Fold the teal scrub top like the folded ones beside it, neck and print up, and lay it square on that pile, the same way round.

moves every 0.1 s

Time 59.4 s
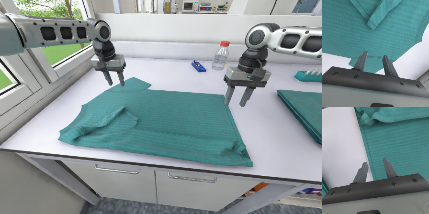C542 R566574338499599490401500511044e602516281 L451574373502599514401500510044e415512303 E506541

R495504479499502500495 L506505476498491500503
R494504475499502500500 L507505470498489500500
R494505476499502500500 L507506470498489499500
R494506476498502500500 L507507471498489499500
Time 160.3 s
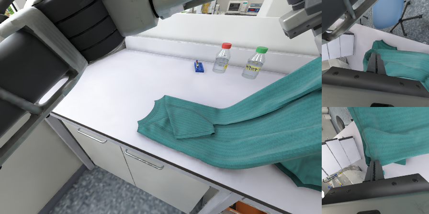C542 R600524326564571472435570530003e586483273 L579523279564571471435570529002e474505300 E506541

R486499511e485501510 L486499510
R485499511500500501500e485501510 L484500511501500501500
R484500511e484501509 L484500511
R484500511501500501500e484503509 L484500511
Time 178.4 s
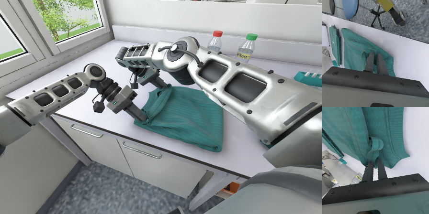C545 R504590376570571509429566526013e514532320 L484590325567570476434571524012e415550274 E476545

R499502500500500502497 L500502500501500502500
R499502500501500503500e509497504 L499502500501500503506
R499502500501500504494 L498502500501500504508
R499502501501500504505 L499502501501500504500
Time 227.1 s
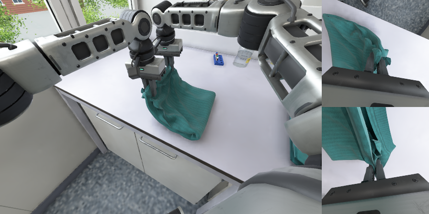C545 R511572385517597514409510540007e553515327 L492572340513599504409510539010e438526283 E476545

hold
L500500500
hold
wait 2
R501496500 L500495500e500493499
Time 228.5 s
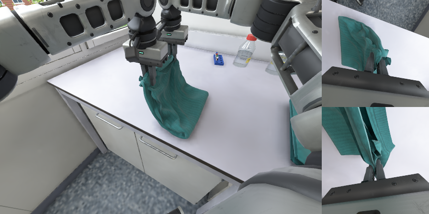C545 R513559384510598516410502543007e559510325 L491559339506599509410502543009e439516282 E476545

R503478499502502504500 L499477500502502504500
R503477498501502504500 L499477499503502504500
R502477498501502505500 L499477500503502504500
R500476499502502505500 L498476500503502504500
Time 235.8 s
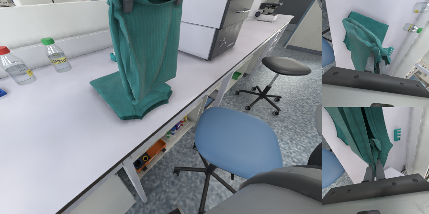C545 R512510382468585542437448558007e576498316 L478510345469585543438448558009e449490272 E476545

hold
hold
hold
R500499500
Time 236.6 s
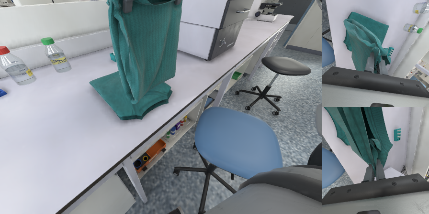C545 R511510382468585542437448558007e576498316 L478510346469585542437448558009e450490272 E476545

R500500500
hold
hold
hold
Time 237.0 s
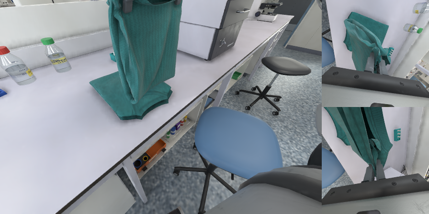C545 R511510382468585542437448558007e576498316 L478510346469585542437448558009e450490272 E476545

hold
hold
hold
hold
hold
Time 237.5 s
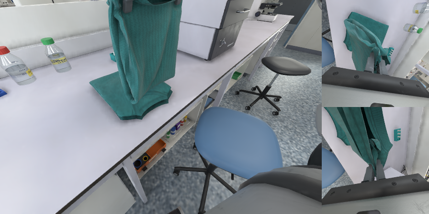C545 R511510382468585542437448558007e576498316 L478510346469585542437448558009e450490272 E476545

hold
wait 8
R496500502501500501500 L496500502501500501500
R492499505502500502500 L492500505502500502500
R489499507503501503500 L488500507502501503500
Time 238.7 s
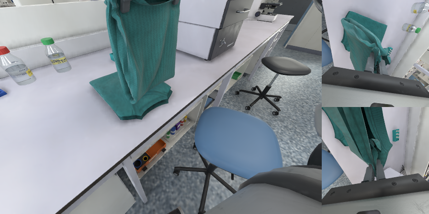C545 R510510383467584543438446557007e575498316 L476510347468584544438446557009e449490272 E476545

R488499507503501504500 L487499508502501504500
R487499508503500504500 L486499509503500505500
R485499510504500504500 L484499510504500505500
R483499511505501505500 L482499511504500505500
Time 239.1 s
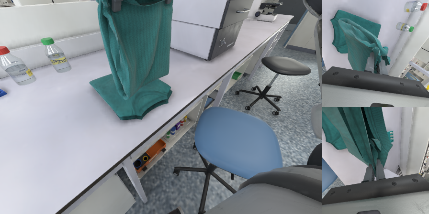C545 R503510387462579548442439554007e573499318 L469510351462579548442439554009e447491273 E476545

R482499511505501506500 L481499512504500505500
R482499512505501506500 L480500513505501506500
R481499514505501506500 L480500514505501507500
R479499514506501506500 L478500515505500507500
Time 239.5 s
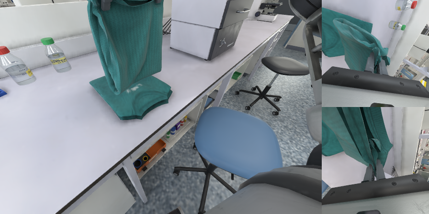C545 R496510392457573554448432551007e569500320 L462510356456573553448432551009e443492273 E476545

R479499514506501507500 L477500516506500507500
R478498515506500507500e490502503 L477500516506500507500
R477499516506500507500 L477500516506500507500
R478498516507501507500 L476500517506500507500
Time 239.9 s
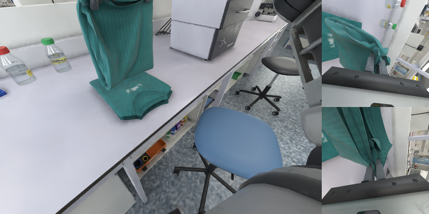C545 R485509399450562561456422544007e564501322 L451510364449562559455422544008e439494274 E476545

R478499516507501506500 L477500517506501507500e493502500
R478499516506501506500 L477500517506501507500
R478500516506501506500 L477500517506501506500
R479501516506501506500 L477502518505501505500
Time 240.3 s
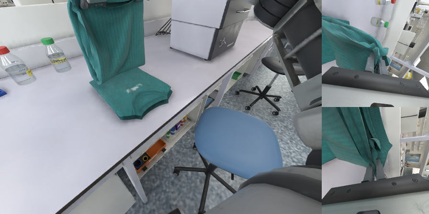C545 R476509406446552566463415537007e557504324 L441511372444552564463415538008e437495275 E476545

R479501517506501505500 L478503518505501505500
R480502516505501505500 L479503517506500506500
R481502515505500505500 L479503516506500505500
R482502516505500505500 L480503516505501505500
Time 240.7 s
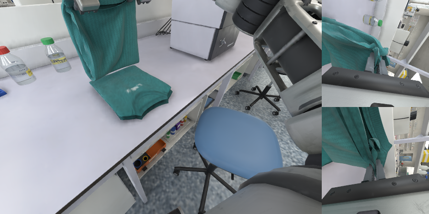C545 R467510413443543570470410531007e548507325 L432512379441543568470410531008e435499276 E476545

R483503515505501505500 L482503515505501505500
R483503514505501505500 L483504514505500505500
R485503513505501504500 L484504514505500504500
R486503513504501504500 L485503513504501504500
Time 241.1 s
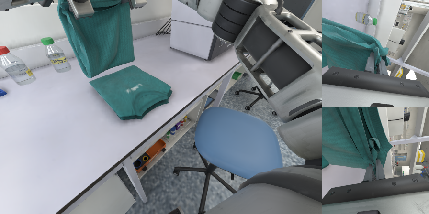C545 R460512419442535573476406525007e538511326 L424514386439535571476406525008e435504278 E476545

R487501512504500504500 L486503512504501504500
R488501510503500503500 L488503510503500503500
R490501509503501503500 L490503509503500503500
R491500509503501503500 L491502508503500503500
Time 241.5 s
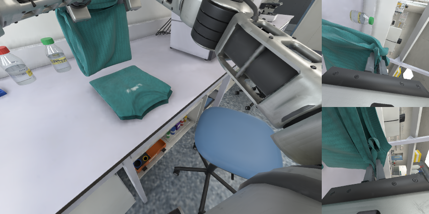C545 R456512423440529575480404522007e528514324 L420515389438530573480405522008e436508280 E476545

R493502507503501502500 L492502507
R496503503e478499492 L495501504501500501500
Re487498495
L500499499501500501500
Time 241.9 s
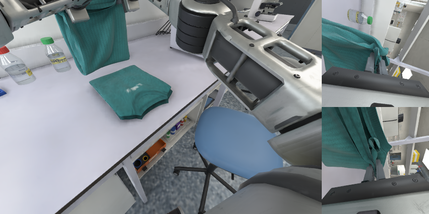C545 R454513425441526576481404519007e518514320 L418516392438527574481404520008e438510281 E476545

hold
hold
hold
R500500500 L500499500
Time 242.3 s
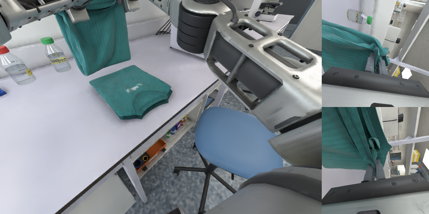C545 R454513425441527576482404519007e518514320 L418515391438527574482404520008e437510281 E476545

Re496501498
hold
hold
L500500500
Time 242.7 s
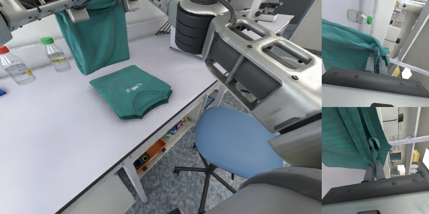C545 R454513425441526576482404519007e518514320 L418515391438527574482404520008e438510281 E476545

hold
hold
hold
hold
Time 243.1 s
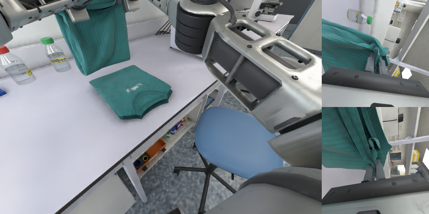C545 R454513425441526576482404519007e517514320 L418515391438527574482404520008e438510281 E476545

hold
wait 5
R502499499e520496508 L502502498
R505504497 L505505497
R509508496 L507507496
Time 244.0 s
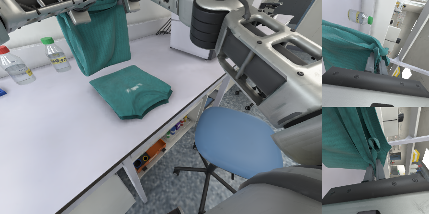C545 R455514424441526576482404519007e525512323 L419517391438527574482404520008e436510280 E476545

R509510494500499501500 L508508495
R507509493 L507508494
R508509493 L507509493
R509510493499500500500 L508510492
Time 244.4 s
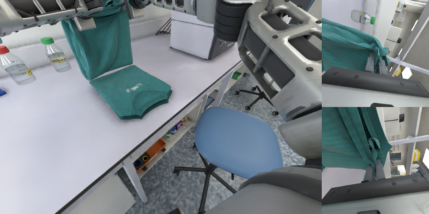C545 R458518421440526576482403519007e537509325 L422521388438527574482404520008e433509280 E476545

R510511492 L508510492
R509511491 L509510492
R510511490 L509510491
R510511489499500499500e520498500 L509511490500500499500
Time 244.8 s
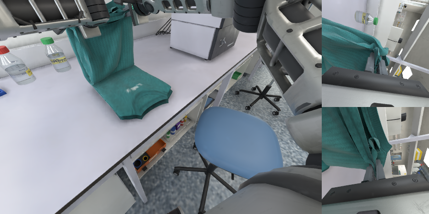C545 R462523417440527575482404520007e545505324 L426525384438527574482404520008e430508279 E476545

R510511488e523505502 L509511489
R510512489 L509511489499500500500
R510512490499501500500 L509511490499500500500
R509512490 L509512490499500499500
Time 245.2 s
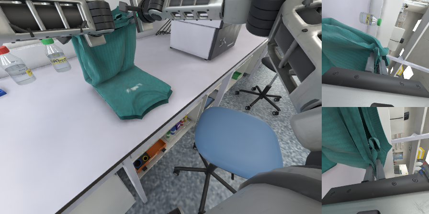C545 R467528413441529576481404521007e554507325 L430530380439528574481404521008e427508278 E476545

R509512489499500499500 L509512490499501499500
R510513489499500499500e519512501 L509512490499501499500
R510512490e517512501 L509512490
R509512491499501499500e514509500 L509512490499500499500e500498499
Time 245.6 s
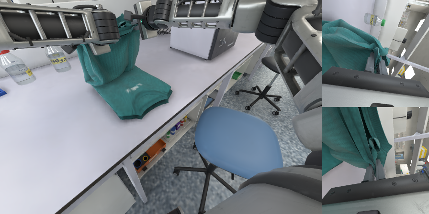C545 R470533409441530575480405522007e561511326 L434535376440530574480405522008e425508277 E476545

R508512491e513508499 L509511490
R508512491499500499500e513511500 L508510491499500500500
R508512491e513513500 L508511492499500499500
R508511492499500499500e513512499 L507511492499500499500
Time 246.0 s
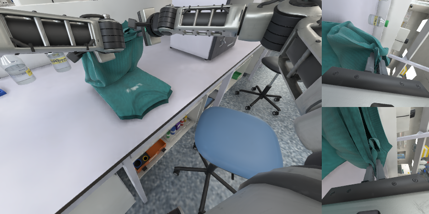C545 R474539404442532575479405524007e567515325 L438540371440532574478405523008e425508277 E476545

R507510492e510508499 L506510492
R507509493e509507499 L506509493499500500500
R507509493499501500500e508507499 L506509493
R506509494e508510499 L506508494499500499500
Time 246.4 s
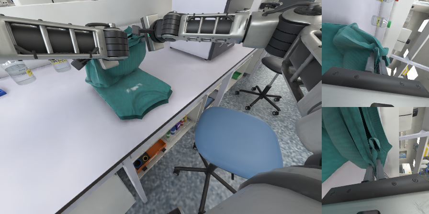C545 R477543401443533575478406525007e571519325 L440544368441533573478406525008e425509277 E476545

R505507495499500499500e507509499 L505507495
R503504497 L503504497
R501501499500500500500
hold
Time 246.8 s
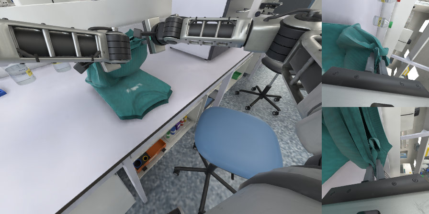C545 R478544400443534575477406526007e573522325 L441546367441534573477406525008e425509277 E476545

hold
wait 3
R503500497 L502500497
R506501493500500499500 L505501493499501500500
R508502491499500499500 L508502491499501499500
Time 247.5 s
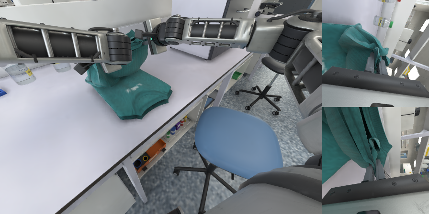C545 R480545399443535575477406526007e575522324 L443546366442535573477406526008e424509277 E476545

R508503490499500499500 L508502491499500499500
R509504490499501499500 L508504490499500499500
R510505490499501499500 L509504489499500499500
R510505489499501499500 L509505489499500499500
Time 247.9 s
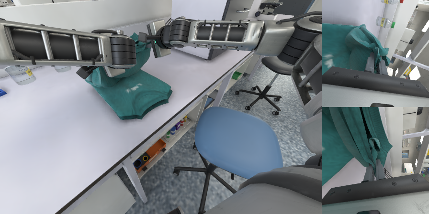C545 R484547394445537575475407528007e579522322 L447548361442537573475407528008e424508277 E476545

R510506488498500499500 L510506489498500499500
R510508489498500499500e512498494 L510507489498500499500
R511509489499500498500 L510508488498500499500
R510509489499500498500 L510509489498500499500
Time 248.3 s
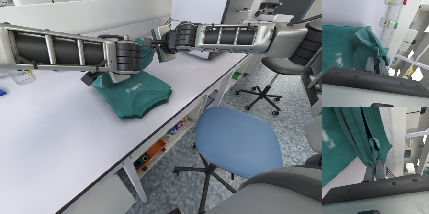C545 R488550389446540574473408530007e584522320 L451551356443540572474408530008e425509277 E476545

R510510489498501498500 L510510489498501498500
R509513490497501498500 L509512490498501498500
R508515490 L507514490498500498500
R508517491498500498500 L508516491497500498500
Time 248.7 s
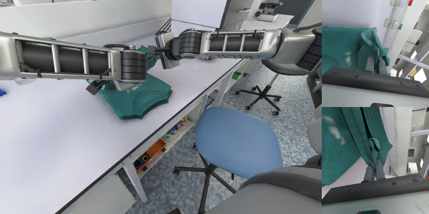C545 R492556384447543573472410533007e588524318 L455556352445544571471410533008e425511278 E476545

R509518492497500498500 L508517492497500498500e503504502
R507518491497500498500 L507518492498500498500
R507519492497501498500 L506518492498500498500
R506519493498501498500 L506518493497500498500
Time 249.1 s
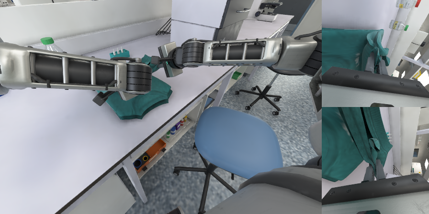C545 R495564381449548572469412537007e590527317 L458564349447548570469412536008e426514279 E476545

R506518494498500498500 L505517494497501498500
R505517494497500497500 L505517494497501498500
R505516494497500497500e499500500 L504516494497500497500
R504515495497500497500e500499500 L504515495497500497500
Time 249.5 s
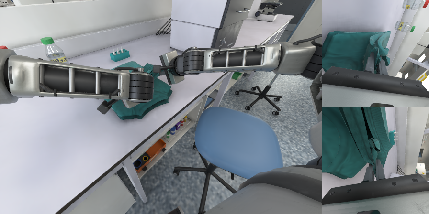C545 R497570378451552570466415539006e591528316 L459570346449552568466415540008e426518280 E476545

R504514496497500498500 L504514496497500497500
R504514497497500498500 L504513497497500498500
R504512497497501498500 L503512497497500498500
R503511497498501498500 L502511497497500498500
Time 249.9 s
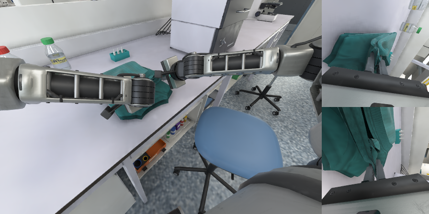C545 R499577377453557568463418543006e591529316 L461577345451557566463418543008e426521281 E476545

R501509497498500498500 L501509497498500498500
R501506499 L501505499
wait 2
L500500499
hold
